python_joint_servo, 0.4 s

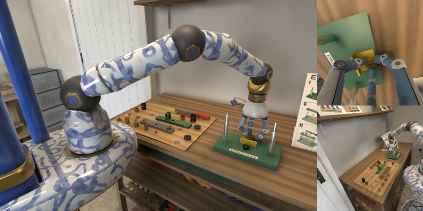R joints 43 63 30 62 -30 62 19, 591 -287 49, 1 1 -100, 84 -54 0, 24, tips 0 -19 145, 20 6 145, -15 15 146. Torso joints 537. Base. Camera -104 -559 464, 59 72 -38, 76 -65 -6
arm.servo_j([0.756, 1.094, 0.523, 1.087, -0.516, 1.078, 0.331])
arm.gripper.move(0.024)
arm.move_thumb(0.000, -0.019, 0.145)
arm.move_index(0.020, 0.006, 0.145)
arm.move_middle(-0.015, 0.015, 0.146)
torso.move(0.537)
base.move(0.000, 0.000, 0.000)

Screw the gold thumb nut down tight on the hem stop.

arm.servo_j([0.787, 1.116, 0.591, 1.083, -0.585, 1.097, 0.116])
arm.gripper.move(0.023)
arm.move_thumb(0.000, -0.017, 0.144)
arm.move_index(0.019, 0.005, 0.145)
